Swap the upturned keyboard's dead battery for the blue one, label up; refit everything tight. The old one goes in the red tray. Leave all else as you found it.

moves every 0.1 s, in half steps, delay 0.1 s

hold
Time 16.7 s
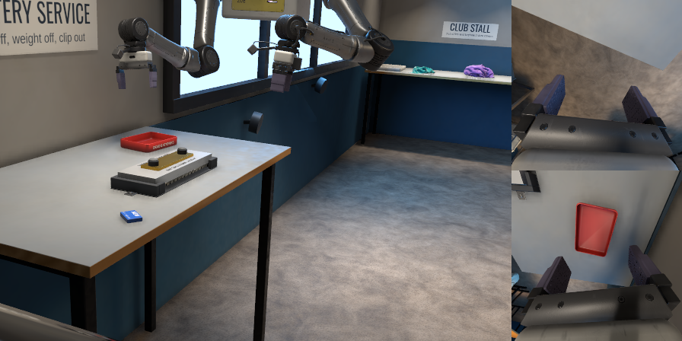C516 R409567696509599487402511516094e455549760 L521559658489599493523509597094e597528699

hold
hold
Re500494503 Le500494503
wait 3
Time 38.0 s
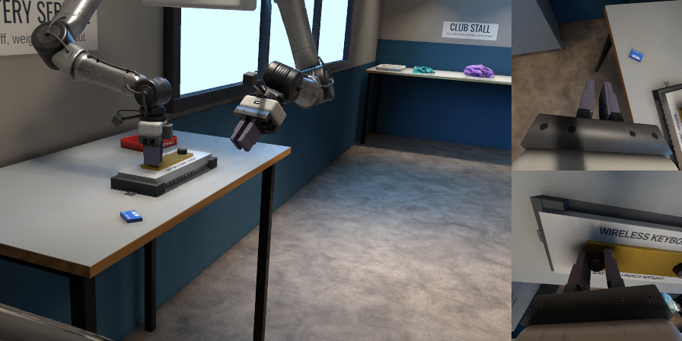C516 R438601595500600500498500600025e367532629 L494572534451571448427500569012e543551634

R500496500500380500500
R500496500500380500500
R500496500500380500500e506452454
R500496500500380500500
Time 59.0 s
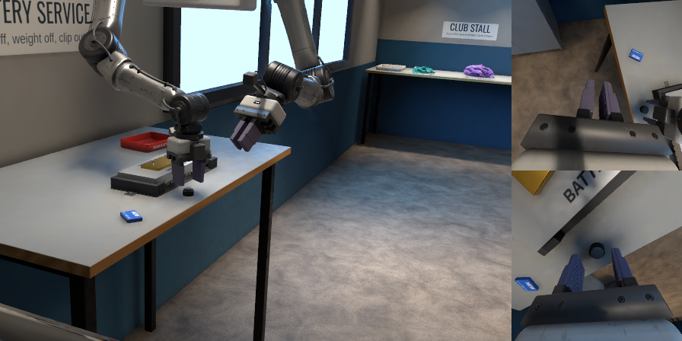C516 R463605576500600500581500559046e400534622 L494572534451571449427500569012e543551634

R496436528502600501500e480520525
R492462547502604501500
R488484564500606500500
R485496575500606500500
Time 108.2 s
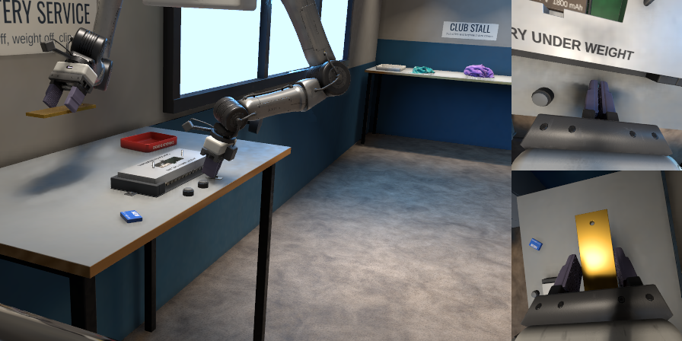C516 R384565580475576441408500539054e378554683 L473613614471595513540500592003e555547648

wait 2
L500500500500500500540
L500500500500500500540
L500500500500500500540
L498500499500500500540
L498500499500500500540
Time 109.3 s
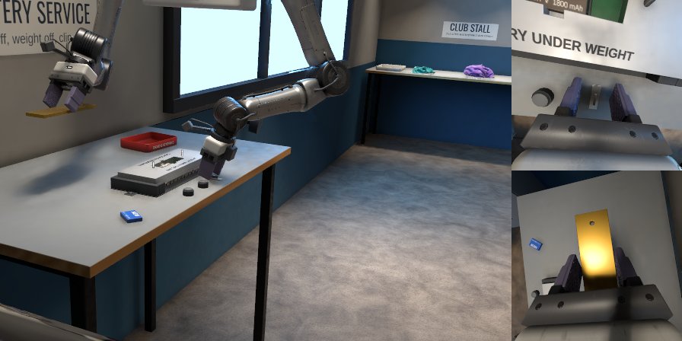C516 R384565580475576441408500539054e378554683 L473613614471595513540500592052e555547648

hold
hold
hold
L498492499
L498476499
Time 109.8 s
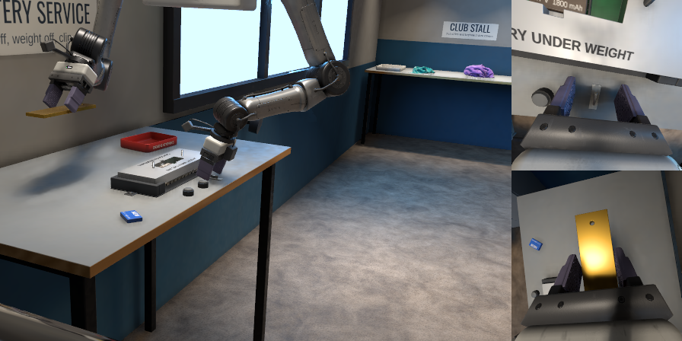C516 R384565580475576441408500539054e378554683 L473613614471595513540500592065e555547648

L498454499e516492492
L498434499
L481428498502500507500
L453434499506500515500
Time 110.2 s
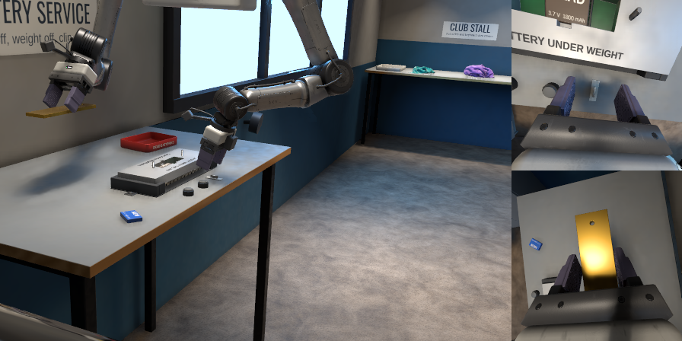C516 R384565580475576441408500539054e378554683 L473603614471595513540500592065e557546647

L426454498510500523500
L410478496512500530500
L404492496514500531500
L407496499512500530500
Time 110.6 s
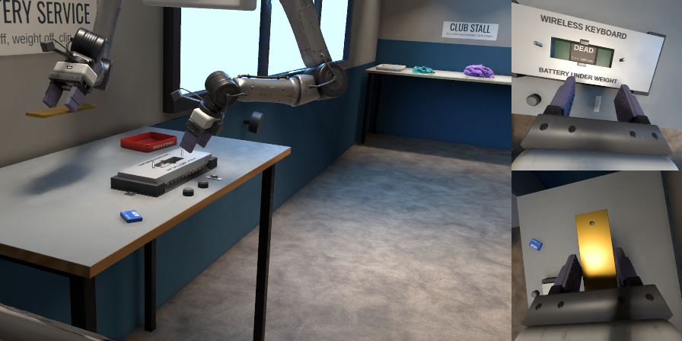C516 R384565580475576441408500539054e378554683 L459593614456588519540500592065e550549645

L428504498509500525500e456516491
L460516496506500515500e476508492
L486516499
L494508501
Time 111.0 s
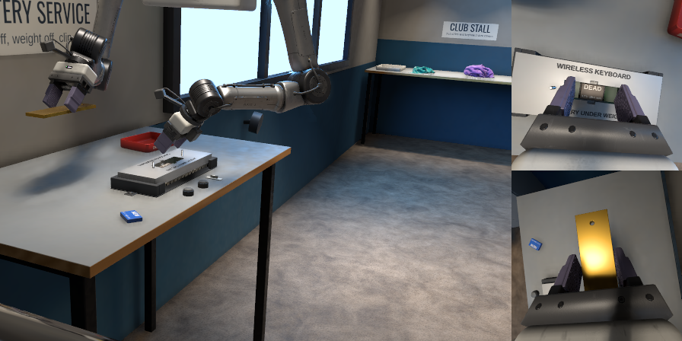C516 R384565580475576441408500539054e378554683 L444594613442577525540500592065e540553643

L497502500
hold
L501500498
hold
hold
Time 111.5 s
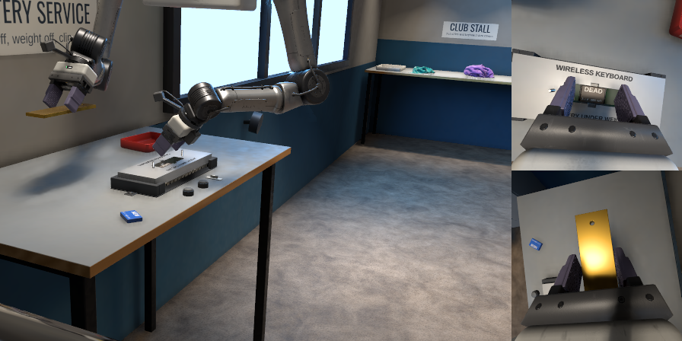C516 R384565580475576441408500539054e378554683 L443596613441577526540500592065e540553644

L501514498
L501530498
L500534500
L498530499
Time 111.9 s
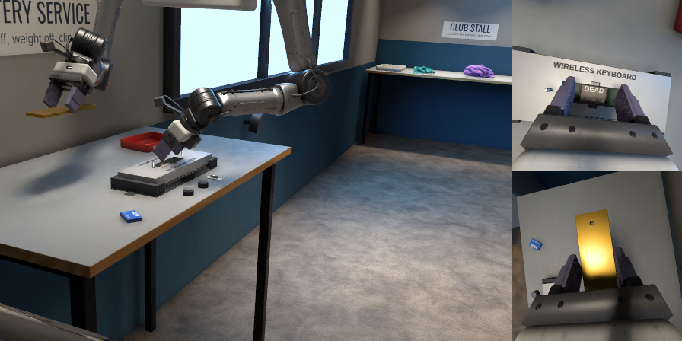C516 R384565580475576441408500539054e378554683 L443600613441577526540500592065e539553644

L498526499
L501524498
L501514498
hold
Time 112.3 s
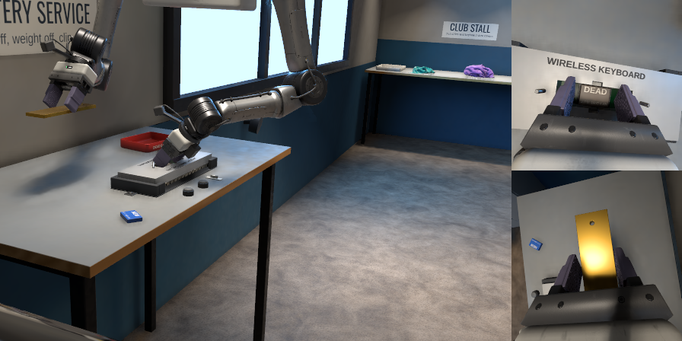C516 R384565580475576441408500539054e378554683 L443605613441577526540500592065e538554644

hold
L500500500500500500460
L500500500500500500460
L500500500500500500460
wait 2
L498500499500500500460
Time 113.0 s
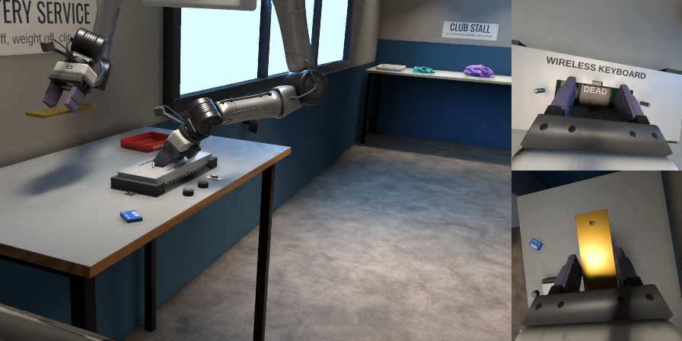C516 R384565580475576441408500539054e378554683 L443605613441577526540500592059e538554644

L498500499500500500460
L500500500500500500490
L500498500500500500490
L498488499500500500490
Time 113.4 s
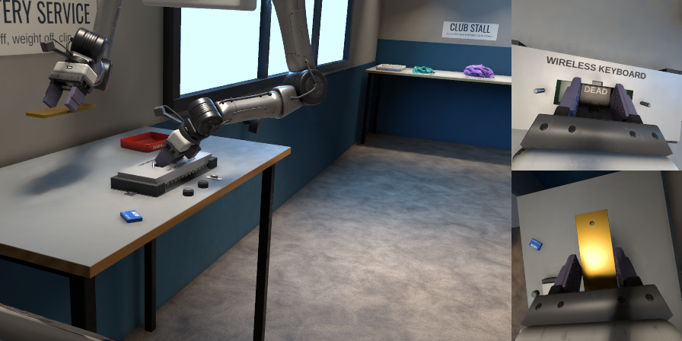C516 R384565580475576441408500539054e378554683 L443605613441577526540500592049e538554644

L498474499
L500462500
L500456503
L492452519
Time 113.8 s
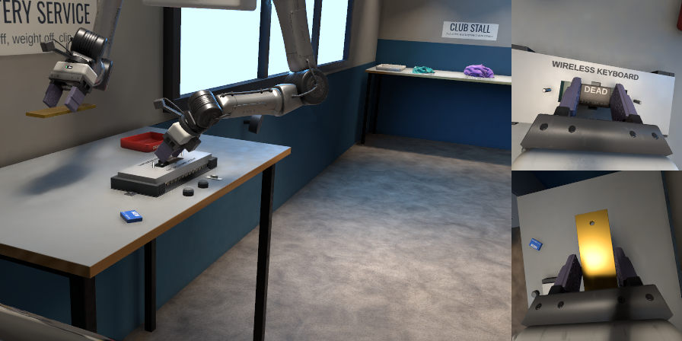C516 R384565580475576441408500539054e378554683 L443599613441577525540500592049e539553644

L484452541
L472470575500502500500
L465490600
L461500612502502501500e484500566
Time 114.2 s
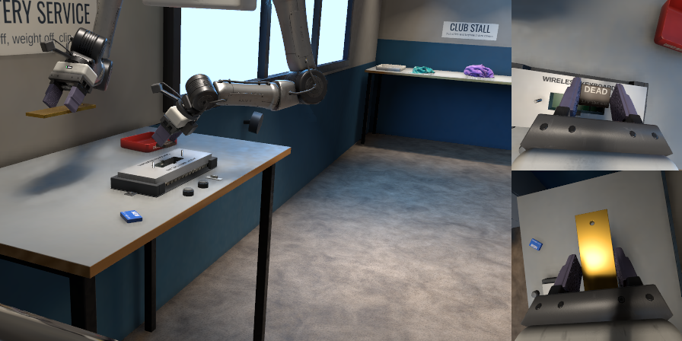C516 R384565580475576441408500539054e378554683 L439591625442577526541500591049e539554649

L461500612
L461500612500502500500
L460500613500504500500
L460500613
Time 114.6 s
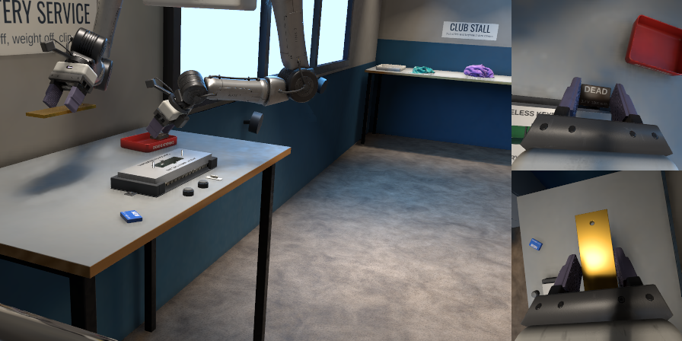C516 R384565580475576441408500539054e378554683 L431591650442577527542500591049e534553665

L461498612500502500500e476486570
L463498613500502500500e476484567
L461500612500502500500e473480568
L462500610500502500500e470476565
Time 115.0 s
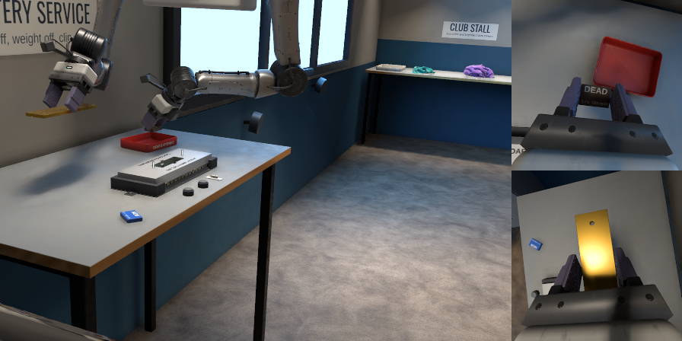C516 R384565580475577441408500539054e378554683 L422591675442577528543500590049e528550681

L463504606500502500500
L470516588500502500500
L477528566
L490532533
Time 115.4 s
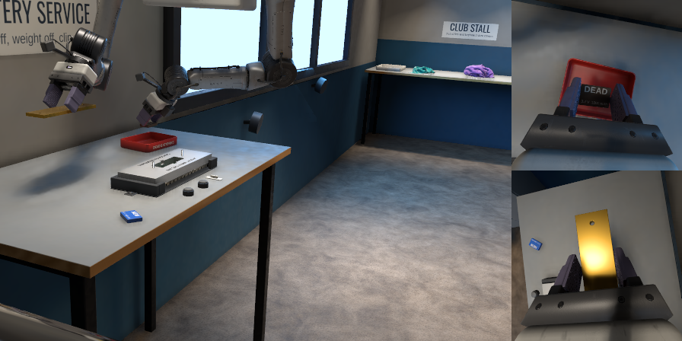C516 R384565580475577441408500539054e378554683 L415594696443577529545500589049e522545694

L498530509
L501518498
hold
hold
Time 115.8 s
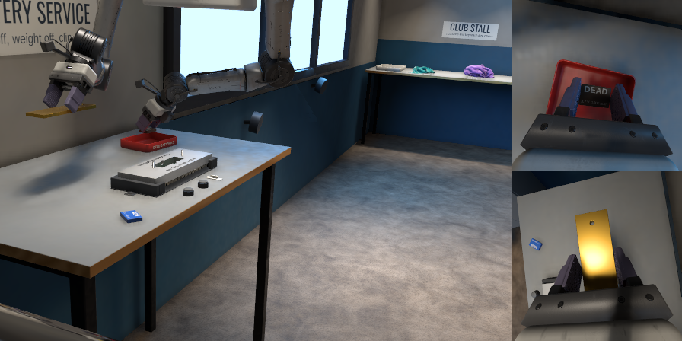C516 R384565580475576441408500539054e378554683 L414599698443577529545500589049e520545695

L501514498
L501530498e499510482
L500542497e496514476
L500544497e492512481
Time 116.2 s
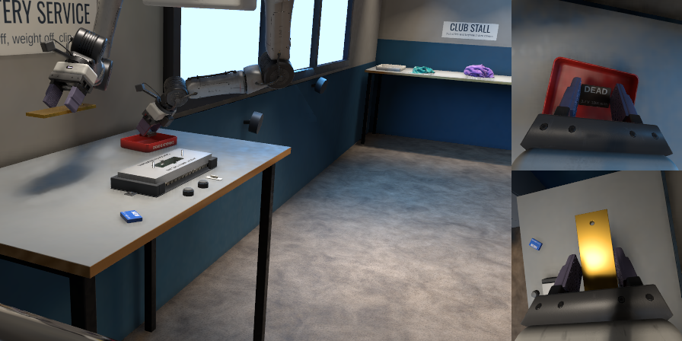C516 R384565580475576441408500539054e378554683 L415603698443577529545500589049e520546693

L500536500e493508487
L501524498e496504492
L501512498e498502496
Le498500499
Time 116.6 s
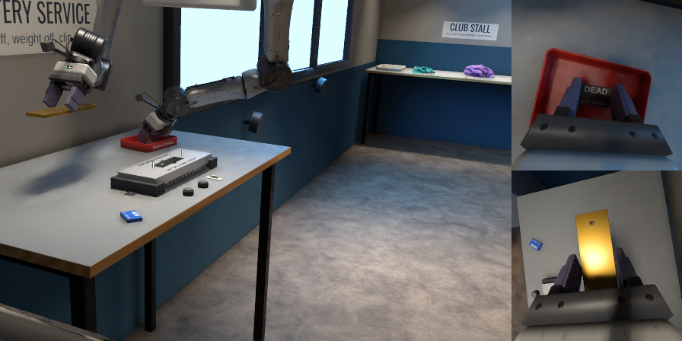C516 R384565580475576441408500539054e378554683 L415610698443577529545500589049e518548690

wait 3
L500502500500502500517
hold
L500502500500500500500
hold
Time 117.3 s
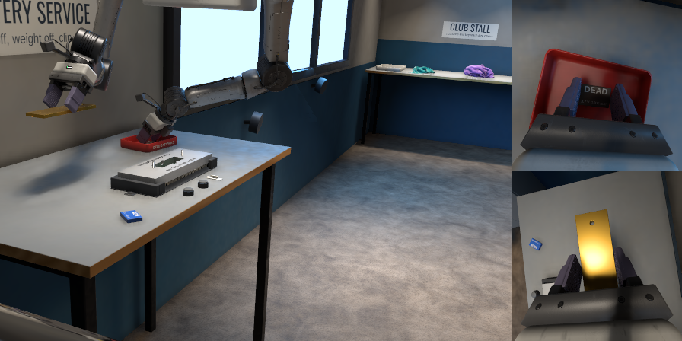C516 R384565580475576441408500539054e378554683 L415610698443577529545500589049e518548690

hold
hold
hold
hold
L498492499
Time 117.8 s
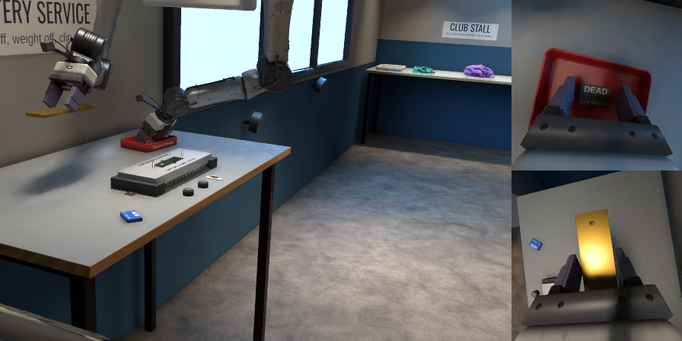C516 R384565580475576441408500539054e378554683 L415610698443577529545500589066e518548690

L498476499
L500454500
L500432500
L500422487500498500500
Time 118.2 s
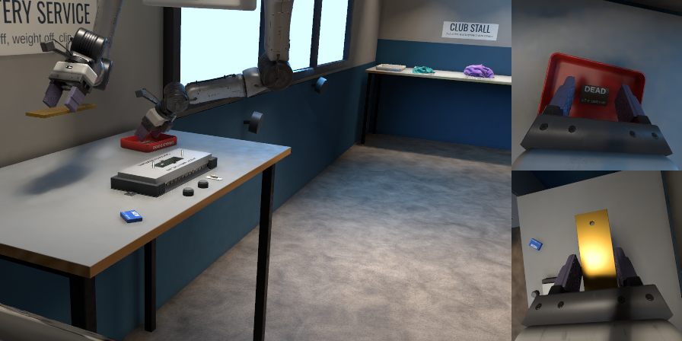C516 R384565580475576441408500539054e378554683 L415605698443577529545500589066e519546692

L503420464500494497500e512492514
L508438431499490494500e508502496
L511468397499484494500e503512477
L513492376499480494500e498520463
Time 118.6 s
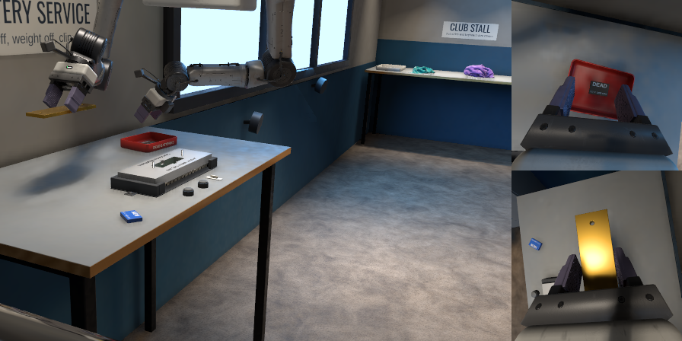C516 R384565580475577441408500539054e378554683 L416589691443578526541499591066e521545695

L515500367499480494500e493522457
L515502367499480494500e489522456
L515502367499478494500e485522451
L513500366499478494500e483522447
